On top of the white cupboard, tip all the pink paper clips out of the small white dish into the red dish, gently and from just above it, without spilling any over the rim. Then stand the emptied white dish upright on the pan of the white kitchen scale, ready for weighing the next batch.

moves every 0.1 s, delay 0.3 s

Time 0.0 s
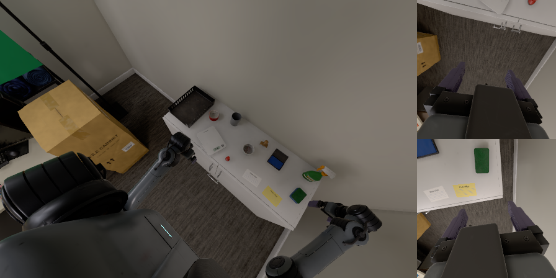C567 R640695236500600500575500434094e560638193 L469689307500600501575500434094e415643234

hold
B500500497
B499501489
B499501477
B499502466
B498502456
B497503447
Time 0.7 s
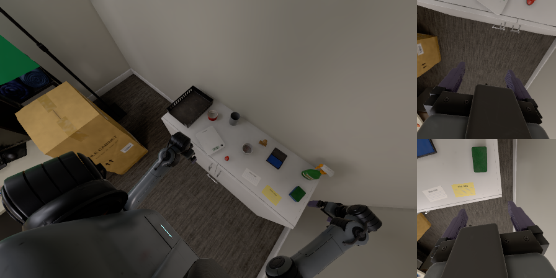C567 R640695234500600500575500433094e560638193 L470689307500600501574500433094e415643234

B497503439
B497503433
B497504428
B496504425
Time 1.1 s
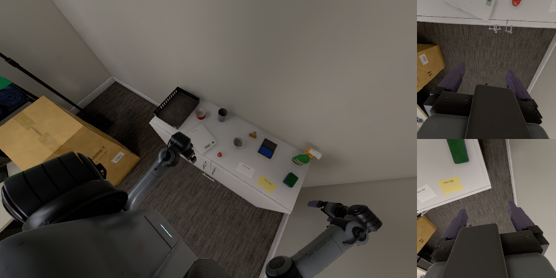C568 R643700230500600500574500433094e563643191 L473694304500600501574500432094e418648231

B496504424
B497504424
B497504426
B497504430
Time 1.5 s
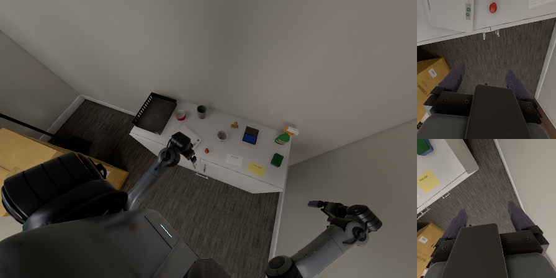C568 R641698227500600500573500432094e560641190 L472692303500600501573501431094e416646231

B497504436
B497503442
B497502450
B498502460
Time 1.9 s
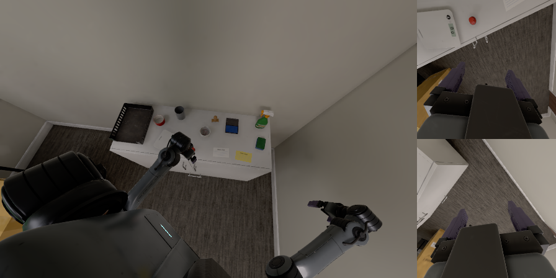C568 R641699226500600500573500432094e561642188 L473692301500600500573501431094e416646229

B499502470
B499501481
B500500492
hold
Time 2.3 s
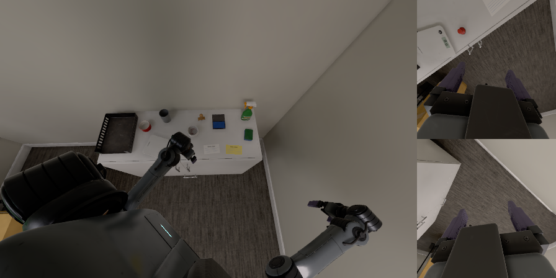C567 R641702234500600500574500433094e561645193 L471696307500600501574501433094e416650234

hold
hold
hold
hold
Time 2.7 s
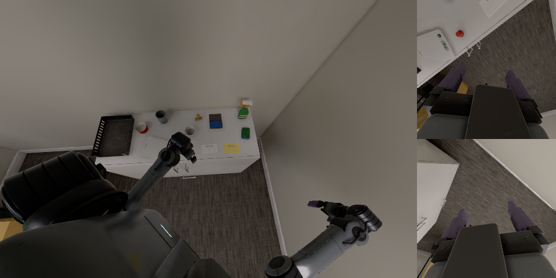C567 R645705235500600500575500434094e565648192 L474699305500600501575500434094e420652233

L499500511501500498460
L498500523503500496460
L498499536504500495460
L497499546504501495460
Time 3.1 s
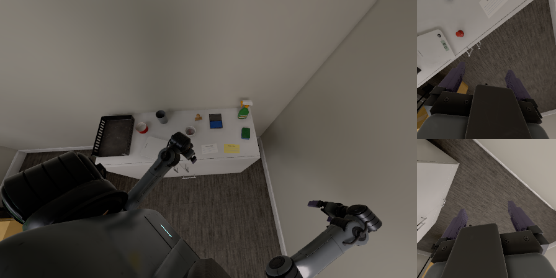C567 R645705235500600500575500434094e565648192 L474699306500600501575500433094e420652233

L497499551503504495460
L496500551502507496460
L495499551501510498467
L494499551500511500500
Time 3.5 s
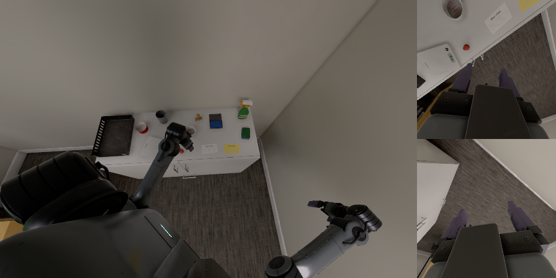C567 R645705235500600500575500434094e565648192 L473698323508600506574498432056e432655235

L494499551499512501500
L495499550498513501500
L494499550498514502500
L494499549497514502500
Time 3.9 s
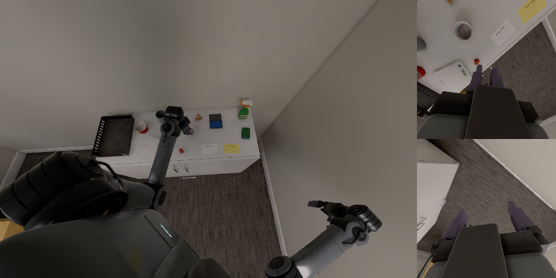C567 R645705235500600500575500434094e565648192 L470698346512599504562496422021e447657252

L493499547496515503500
L494499546496516503500
L494499540496516502500
L496499533497516502500
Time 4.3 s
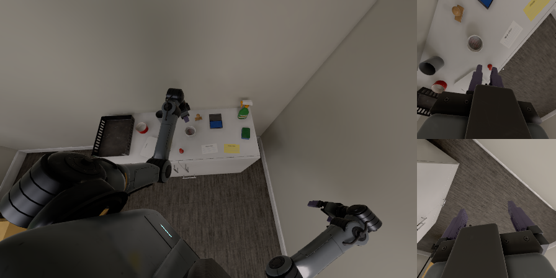C567 R645705235500600500575500434094e565648192 L468698368509600497544493411021e451653277

L497500524498512502500
L498500516499508501500
L499500507
hold
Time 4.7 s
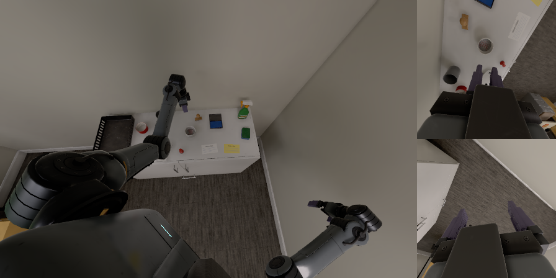C567 R645705235500600500575500434094e565648192 L465698384503599489522488403021e450644299

L500500500500500500500
hold
hold
hold
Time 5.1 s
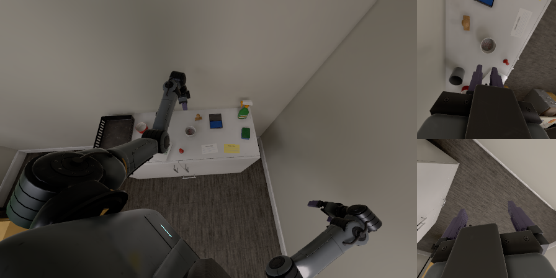C567 R645705234500600500575500434094e565648192 L465698387502599488517488402021e449640304

R500503500 L500503500
R500507500e500507500 L500507500e500508500
R500512500e500514500 L500512500e500515499
R500517500e500519500 L500517499e500519499
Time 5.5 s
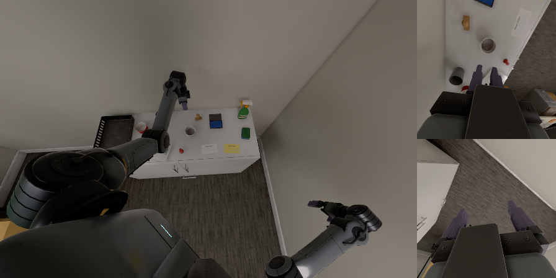C567 R645705235500600500575500434094e565648192 L465698387502599488517488402021e449640305

R500521500e500520500 L500521500e500520500
R499525500e500521500 L500525500e499520501
R500525499e500520500 L500524500e499520501
R500521500e500520500 L500521500e500520500
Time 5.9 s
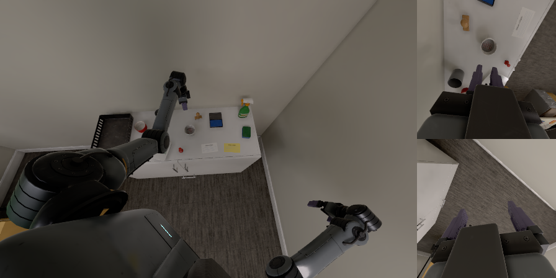C568 R641701232500600500575500433094e560643190 L461694386502599488516488402021e445635303

R500519501e500520500 L500520500e500521499
R500520500e500520500 L500520500e500520500
R500521499e500520500 L500521500e500520500
R500519500e500520500 L500519500e500520500
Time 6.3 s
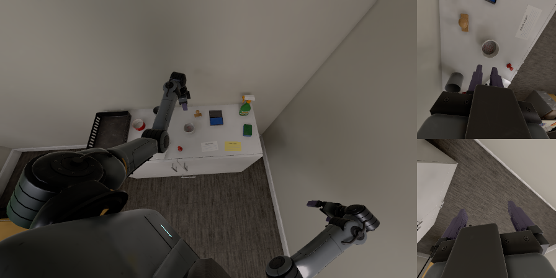C568 R642703230500600500574500433094e562643188 L463696384502599488516488402021e447636302

R500519500e500520500 L500520500e500520500
R500519500e500520500 L500519500e500520500
R500520500e500520500 L500520500e500520500
R500521500e500520500 L500520500e500520500
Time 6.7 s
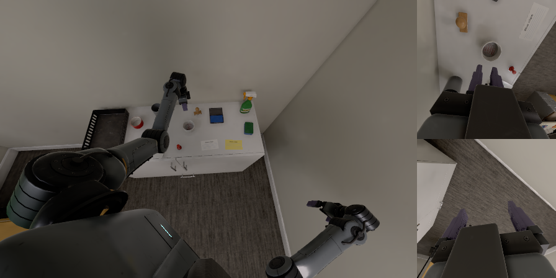C567 R639702233500600500575500433094e558642191 L460695387502599488516488402021e443634305

R500519500e500520500 L500519500e500520500
R500519500e500520500 L500519500e500520500
R500521500e500520500 L500521500e500520500
R500520500e500520500 L500520500e500520500
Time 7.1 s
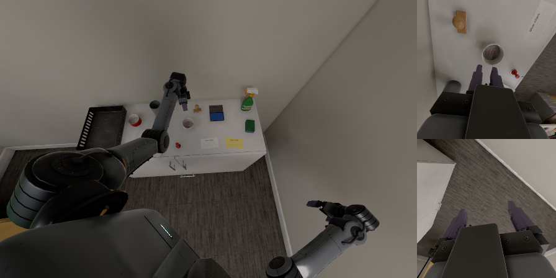C568 R643703230500600500575500434094e563643188 L463696384502599488516488402021e447635302

R500519500e500520500 L500519500e500520500
R500519500e500520500 L500519500e500520500
R500519500e500520500 L500519500e500520500
R500518500e500520500 L500519500e500520500
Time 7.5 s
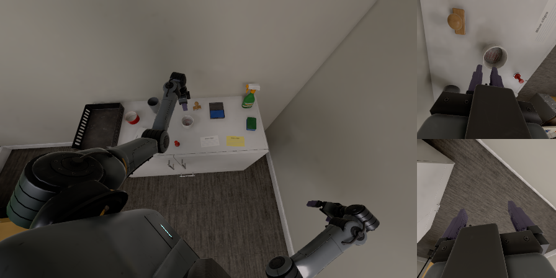C567 R641700238500600500575500434094e561640195 L461693391502599488517488402021e445632308

R500516500e500520501 L500516500e501520499
R500511500e500516501 L500510500e501516499
R500506500e500508500 L500505500e500508500
hold
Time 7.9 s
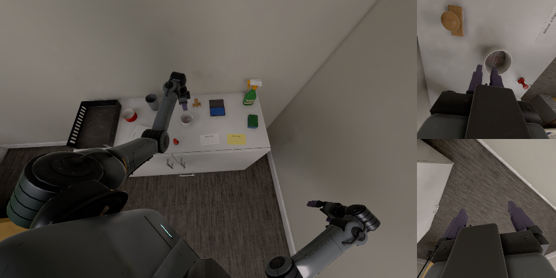C568 R640701231500600500575500434094e560642189 L460694385502599488516488402021e444634303

hold
hold
R500500500 L500502500
L499507500
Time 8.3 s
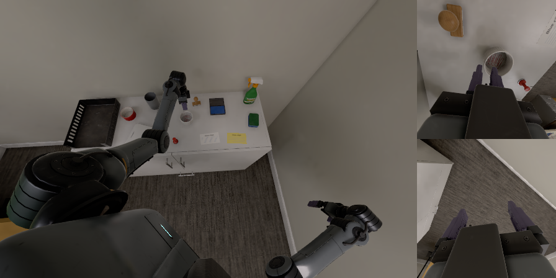C568 R642700230500600500574500433094e561643189 L463693385502599488515488402021e447636303

L498513500
L498522499
L499528499
L499528499
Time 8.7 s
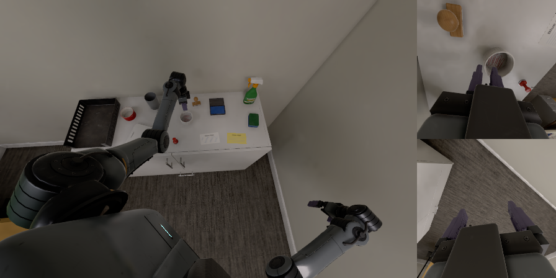C568 R642700230500600500574500433094e561643189 L463695385502599488515488402021e447636303

L499524499
L500520500
L500515500
L500508500
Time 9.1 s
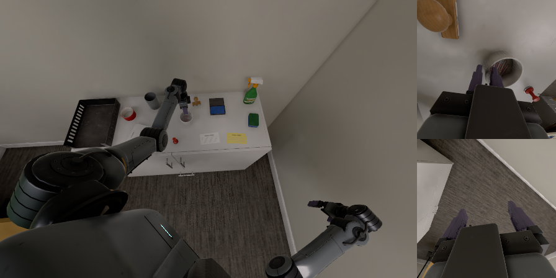C568 R642700230500600500574500433094e561643189 L462707385502599488515487402021e445635304

hold
hold
hold
L500500500500500501500
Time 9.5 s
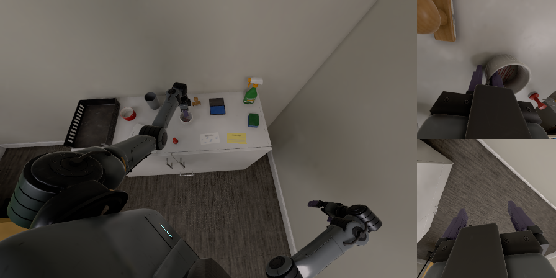C568 R642700230500600500574500433094e561643189 L462712385502599488515487402021e445634306

hold
L500502500
L500504500
L500505500
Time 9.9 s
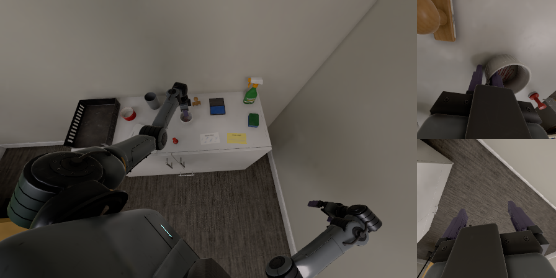C568 R642700230500600500574500433094e561643189 L462712385501599488515488402021e445634306

L500505500
L500500500
L500500499
hold
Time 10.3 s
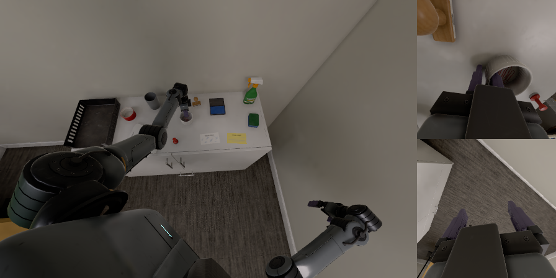C568 R642700230500600500574500433094e561643189 L462713385501599488516488402021e445633307

hold
hold
hold
L500501498498500499500
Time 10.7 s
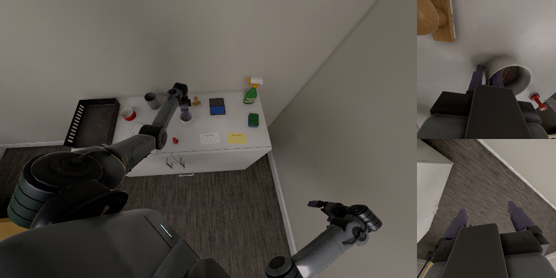C568 R642700230500600500574500433094e561643189 L462713385501599488516488402021e445633306

L500501497495500499500
L500501497494500499500
L500502497495500499500
L500502497495500499500
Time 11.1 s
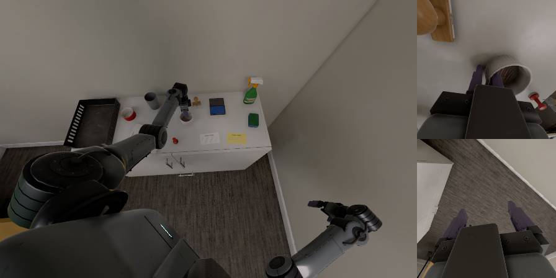C568 R642700230500600500574500433094e561643189 L462713384502599485515485402021e445633307

L500502496495500499500
L501502496496500499500
L501502496496500499500
L500502497497500500500
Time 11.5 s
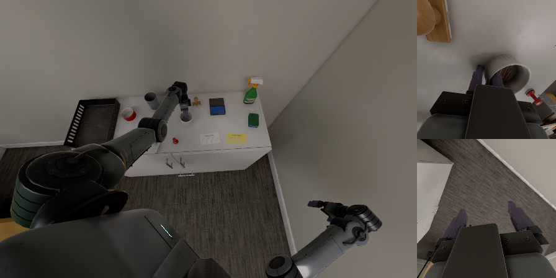C568 R642700230500600500574500433094e561643188 L462713383503597477515477404021e445628312

hold
hold
hold
hold
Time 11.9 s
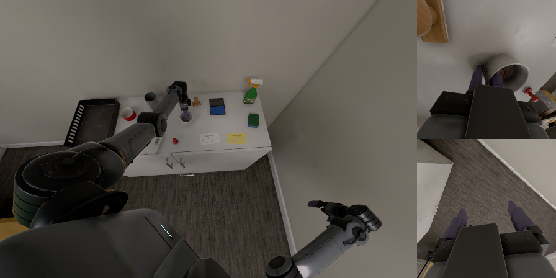C568 R642700230500600500574500433094e561643188 L463714383504596473515473405021e446624316

hold
hold
hold
hold
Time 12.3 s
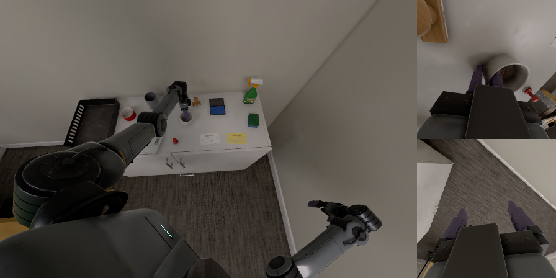C568 R642700230500600500574500433094e561643188 L463714383504596473515473405021e446624316

hold
hold
hold
hold
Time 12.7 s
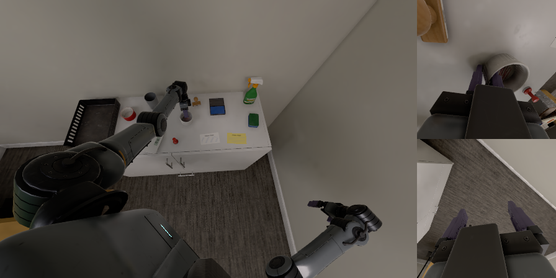C568 R642700230500600500574500433094e561643188 L463714383504596473515473405021e446624316

hold
hold
hold
hold
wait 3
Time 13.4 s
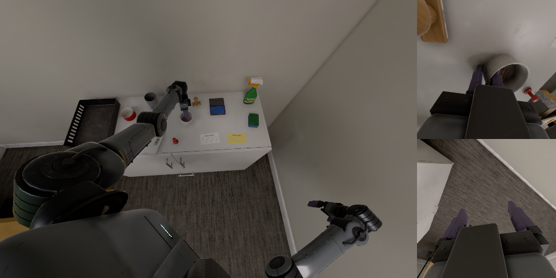C568 R642700230500600500574500433094e561643188 L462714383504596473515473405021e446624316

hold
hold
hold
hold
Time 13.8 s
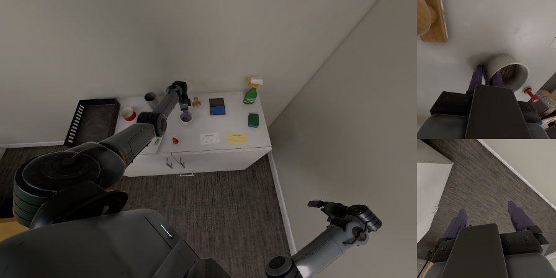C568 R642700230500600500574500433094e561643188 L462714383504596473515473405021e446624316

hold
hold
hold
hold
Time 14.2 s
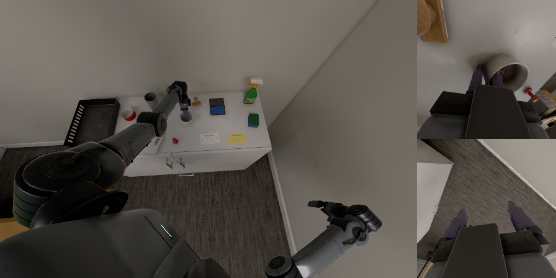C568 R642700230500600500574500433094e561643188 L462714383504596473515472405021e446624316

hold
hold
hold
hold
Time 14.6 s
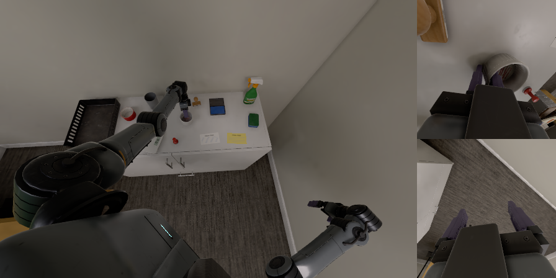C568 R642700230500600500574500433094e561643188 L462714383504596473515472405021e446624316

hold
hold
hold
hold
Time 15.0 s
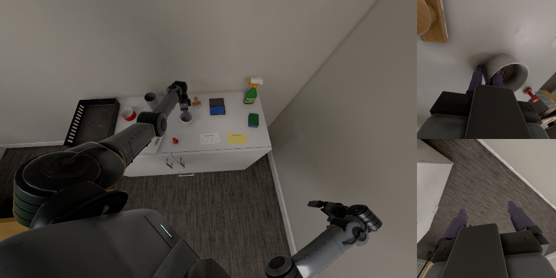C568 R642700230500600500574500433094e561643188 L462714383504596473515472405021e446624316

hold
hold
L501499499503498496500
L502498499505496492500
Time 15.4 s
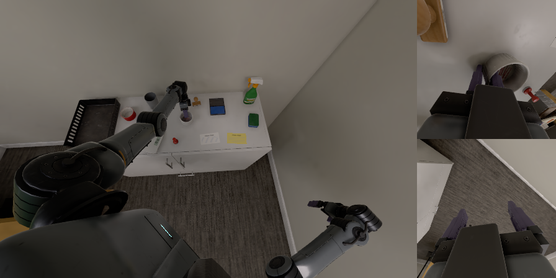C568 R642700230500600500574500433094e561643188 L462714383504596473515472405021e446624316

L501498499507494490500
L501497502508492488500
L500498501508492488500
L500498501509492488500
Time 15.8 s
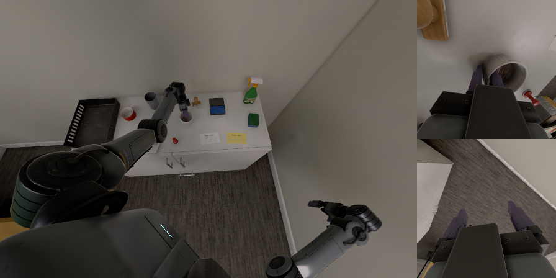C568 R641700230500600500574500433094e561643189 L463713382512597478517476404021e445629311

L500497501509492487500
L500497501508492487500
L500496502508492488500
L501496502509492488500
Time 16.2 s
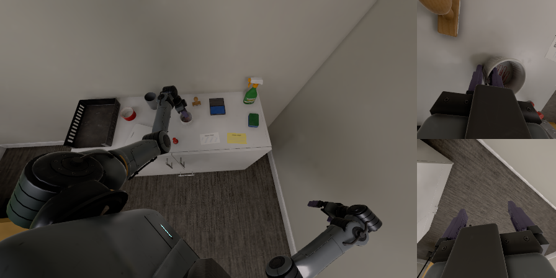C568 R642700230500600500574500433094e561643189 L463712383532594493525485404021e448637301

L501496501509492488500
L500496501508493488500
L500496501507494490500
L500496501505495492500
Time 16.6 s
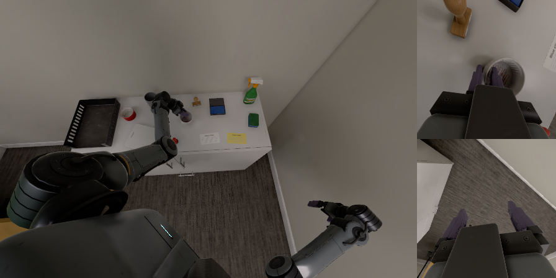C568 R642700230500600500574500433094e561643189 L463710383550586510535491407021e454640294

L500499500503497495500
hold
L500500500
L500500500500500500479
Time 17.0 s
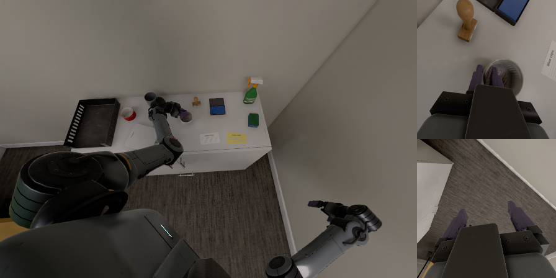C568 R642700230500600500574500433094e561643189 L463708384560577523542494409021e460638293

L500500500
hold
hold
hold
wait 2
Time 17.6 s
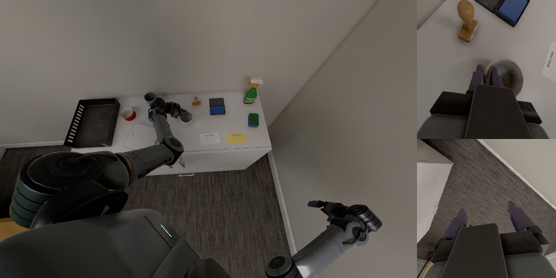C568 R642700230500600500574500433094e561643189 L463708384560576524542495409021e461638293

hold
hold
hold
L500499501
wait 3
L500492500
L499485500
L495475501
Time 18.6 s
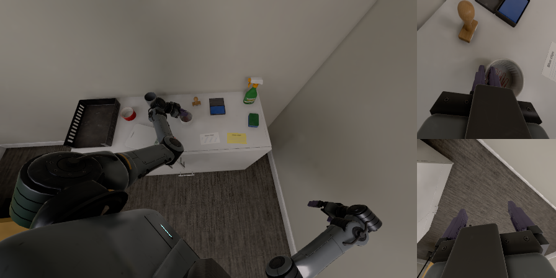C568 R642700230500600500574500433094e561643189 L463708384560576524542495409012e461638293

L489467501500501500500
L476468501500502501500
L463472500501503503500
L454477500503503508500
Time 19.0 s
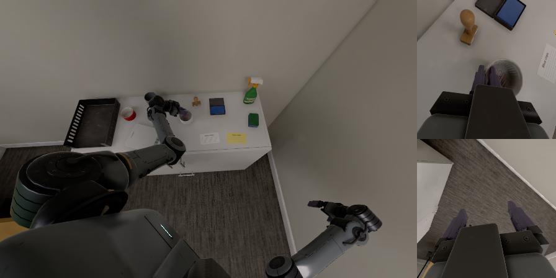C568 R642700230500600500574500433094e561643189 L462702384560576524542495409015e464637293

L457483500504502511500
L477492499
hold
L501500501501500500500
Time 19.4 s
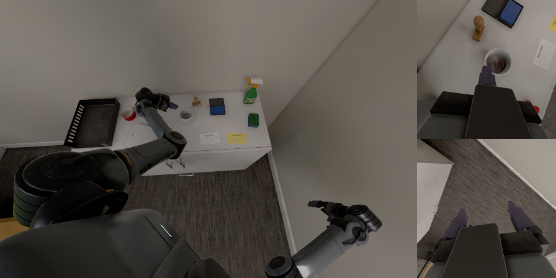C568 R641700230500600500574500433094e561643189 L447689384556579524539500408000e464634298

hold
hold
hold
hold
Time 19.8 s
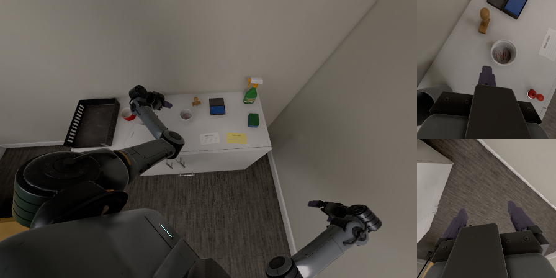C568 R642700230500600500574500433094e561643189 L441687384551582526538505408000e462635298

L508501502499499498536
L518503504498499497500
L531506506497498495500
L538508507497498493500
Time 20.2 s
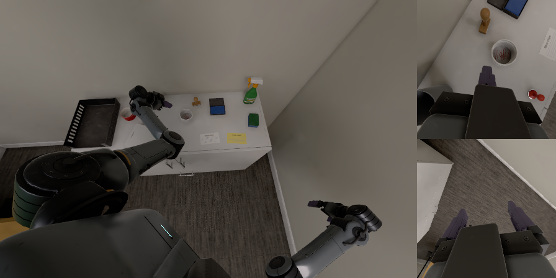C568 R642700230500600500574500433094e561643189 L441687384552582526538505408000e462635298

L533506506497498493500
L522504504498498495500
L510502502
hold
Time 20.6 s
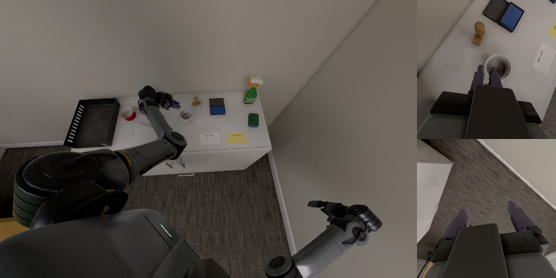C568 R642700230500600500574500433094e561643189 L455690387558578524541497409024e465634298

hold
hold
L501506501
L503513501
L503521501
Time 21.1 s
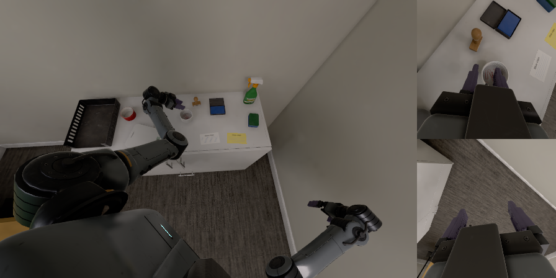C568 R642700230500600500574500433094e561643189 L459691388560577523542495410036e466633297

L504526502
L505525501
L504522501
L503518501
